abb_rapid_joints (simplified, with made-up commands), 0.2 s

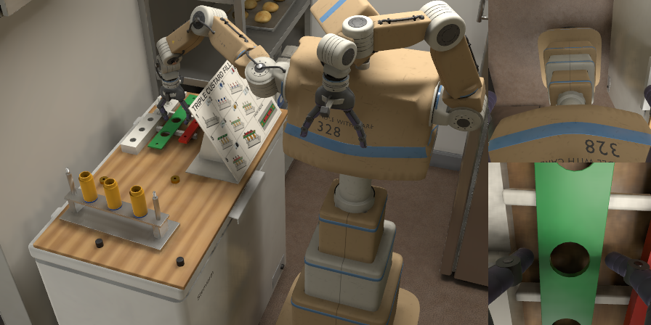R joints 63 131 -128 74 -34 30 -46, -166 -700 44, 0 0 -100, 1 100 0, 63, tips 0 -40 146, 0 40 146. L joints 167 -14 -126 77 -28 83 -63, 283 -9 434, 0 0 -100, 0 -100 0, 126, tips 0 75 146, 0 -74 147. Torso joints 541. Base. Camera 1533 293 1390, -72 -31 -63, -36 93 -5
T_ROB_R: MoveAbsJ [63.2,130.7,-128.1,74.5,-33.7,30.4,-45.7], v10, fine, tool0;
T_ROB_R: g_MoveTo 62.8;
T_ROB_R: Set_thumb [0.0,-39.8,145.8];
T_ROB_R: Set_index [0.0,39.6,146.3];
T_ROB_L: MoveAbsJ [167.0,-13.6,-126.3,76.9,-28.0,83.4,-63.1], v10, fine, tool0;
T_ROB_L: g_MoveTo 126.1;
T_ROB_L: Set_thumb [0.0,74.6,146.0];
T_ROB_L: Set_index [0.0,-74.0,146.5];
Set_torso [541.3];
Set_base [0.0,0.0,0.0];

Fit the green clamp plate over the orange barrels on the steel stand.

T_ROB_R: MoveAbsJ [63.1,130.7,-128.0,74.5,-33.8,30.4,-45.6], v10, fine, tool0;
T_ROB_R: g_MoveTo 57.2;
T_ROB_R: Set_thumb [0.0,-34.8,145.8];
T_ROB_R: Set_index [0.0,34.6,146.3];
